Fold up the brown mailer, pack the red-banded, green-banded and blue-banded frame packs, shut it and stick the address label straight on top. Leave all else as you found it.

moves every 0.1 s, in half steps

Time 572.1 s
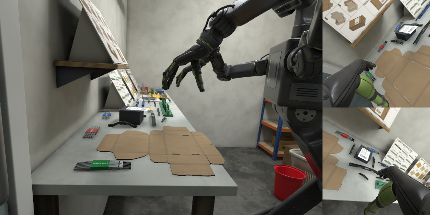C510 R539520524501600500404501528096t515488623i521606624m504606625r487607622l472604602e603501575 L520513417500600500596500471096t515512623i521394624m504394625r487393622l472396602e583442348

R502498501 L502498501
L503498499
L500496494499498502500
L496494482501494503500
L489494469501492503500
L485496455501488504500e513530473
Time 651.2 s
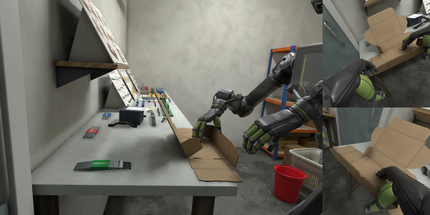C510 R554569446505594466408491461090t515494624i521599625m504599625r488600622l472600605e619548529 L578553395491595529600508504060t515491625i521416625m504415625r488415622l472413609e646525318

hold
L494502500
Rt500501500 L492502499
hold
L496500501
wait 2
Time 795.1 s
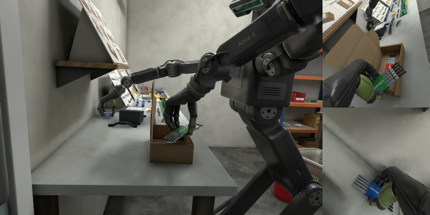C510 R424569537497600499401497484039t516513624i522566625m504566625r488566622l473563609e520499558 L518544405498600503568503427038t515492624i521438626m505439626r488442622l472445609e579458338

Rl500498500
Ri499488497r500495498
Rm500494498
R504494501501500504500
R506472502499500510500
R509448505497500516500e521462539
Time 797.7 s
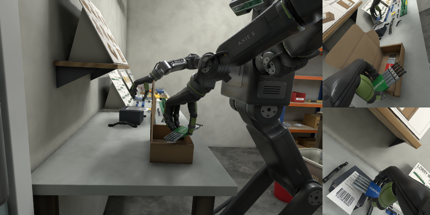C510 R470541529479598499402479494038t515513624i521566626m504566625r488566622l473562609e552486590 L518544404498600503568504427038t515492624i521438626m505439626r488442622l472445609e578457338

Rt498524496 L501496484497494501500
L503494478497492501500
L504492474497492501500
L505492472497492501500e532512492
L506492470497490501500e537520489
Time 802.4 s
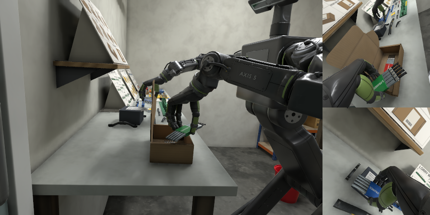C510 R484541514479598499402479494039t514513624i521566626m504566626r488566622l473562609e567486575 L520543405498600503568504427038t514493624i522439626m504439626r487442622l472445609e580509324

L479498525 B489513500
L477498524 B489513499
L478498522 B489513499
L478496522 B489513500
L480498523 B489512500
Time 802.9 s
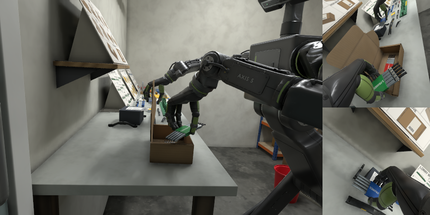C510 R491541507479598499402479494039t514513624i521566626m504566626r488566622l473562609e573486569 L519543405498600503568504427038t514493624i522439626m504439626r487442622l472445609e577513323

L479498525t503473497 B489512500
L480498523 B490512500
L480496521 B490512500
L481498519 B490512500
L482498517 B491511500
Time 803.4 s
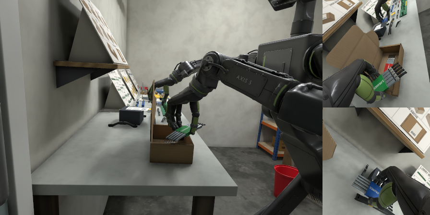C510 R497541501479598499402479494039t514513624i521566626m504566626r488566622l473562609e579486563 L520543405498600503568504427038t515493624i522439626m504440625r487442622l472445609e576515323

L483496520 B491511499
L483496520 B491510499
L486498516 B492510500
L487498515 B493509500
L487498513 B493508500
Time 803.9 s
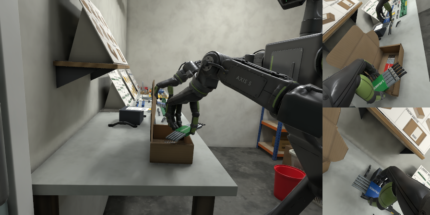C510 R502541496479598499402479494039t514513624i521566626m504566626r488566622l473562609e584486557 L519543405498600503568504427038t515493624i522439626m504440625r487442622l472445609e575516323

L487498513 B493507500
L492496512 B494506500
L494496511 B495505500
L494498506 B496505500
L494498504 B497504500
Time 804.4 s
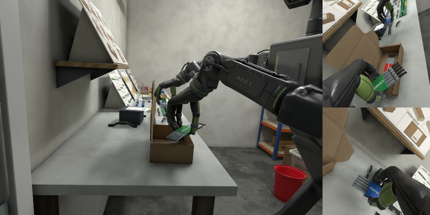C510 R505541494479598499402479495039t514513624i521566626m504566626r488566622l473562609e588486554 L520543405498600503568504427038t515493624i522439626m504440625r487442622l472445609e576516323

L497498503 B498503500
L497498503
L499496502 B499501500
Rt502524496i500489497
hold
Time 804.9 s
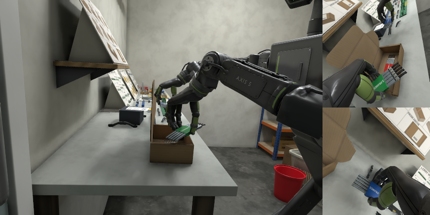C510 R505541493479598499402479494039t515513624i521566626m504566626r488566622l473562609e588486553 L520543405498600503568504427038t515493624i522439626m504440625r487442622l472445609e576517323

hold
hold
L497500509497484501500
L493502521497470503500
L493502527495464503500
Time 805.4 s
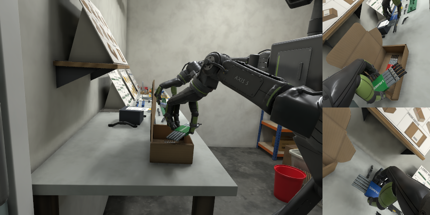C510 R505541493479598499402479494039t516513624i521566626m504566626r488566622l473562609e588486553 L518544407496600501578503437038t515493624i522439626m504440625r487442622l472445609e574517326

L494502525495462503500m500509496r501501500
L494500525495462503500
L492502525495464503500
L492502525495464503500
Rt499524496r500496498 L492502523495464503500
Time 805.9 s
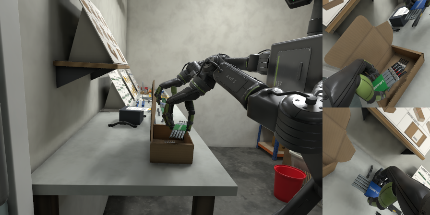C510 R505541493479598499402479494039t516513624i521566626m504566626r488566622l473562609e588486553 L516545415496600495595502468038t515493624i522439626m504440625r488443622l472445609e567520338

L492502523497464503500
L492504525495464503500
L492510523495466503500
Rr500499500 L491518520497470501500
L489540515497482501500
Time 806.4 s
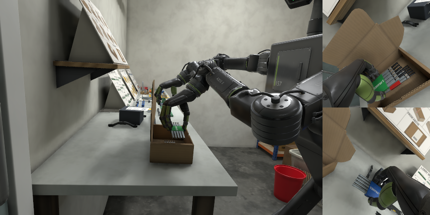C510 R505541493479598499402479494039t514513624i521566626m504567626r488564621l473562609e588486553 L512549421497599490600503498038t515493624i522439626m504440625r488443622l472445609e562522352

L488558511497492501500e504518520
L492560506e507518511
Rt502524496 L493552502e509518505
L497540501
L500530500
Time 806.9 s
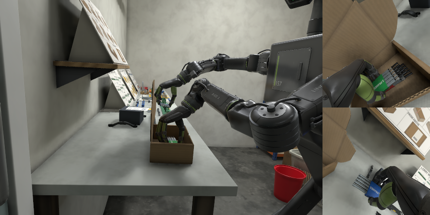C510 R505541493479598499402479494039t514513624i521567626m504567626r488564621l473562609e588486553 L510563422497599489600503500038t515493624i522439626m504440625r488443622l472445609e564527355

L501514498
hold
hold
hold
L505502497t500486500i499508498m500504499
Rt503523496i499488496m500492497 L507500498t499500500i500501500m500501500
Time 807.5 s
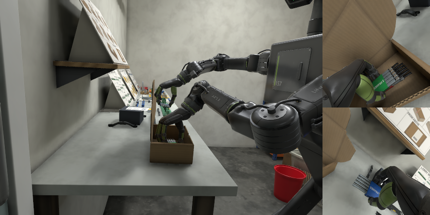C510 R505541493479598499402479494039t514513624i521567626m504567626r488564621l473562609e588486553 L510564422496599489600504500039t515493624i522438626m504439626r488443622l472445609e564528355

L507500498t500502500i500498500m500498500r500498500l500498500
Lt500504499i500496499m500496499r500495500l500495500
Lt500507499i500484499m500483499r500482500l499486500
L505500497t500509499i500475499m500477499r499472500l500473501
L507494498t500502500i500481500m500481500r500480500l501475500
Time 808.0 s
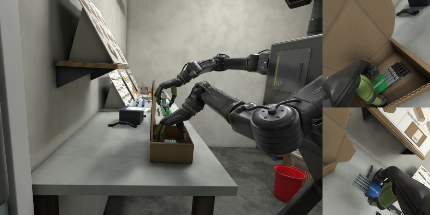C510 R505541493479598499402479494038t515513624i521567625m504567626r488564621l473562609e588486553 L511565422497599489600503500069t515502623i522418625m504419625r487420622l471423611e564528355

L509486497t500494501i499491500r500488499l501486499
L509468499t500491501m500496500l501494499
L507450498l500497500
L507440492l500497500
L512438483t500498500
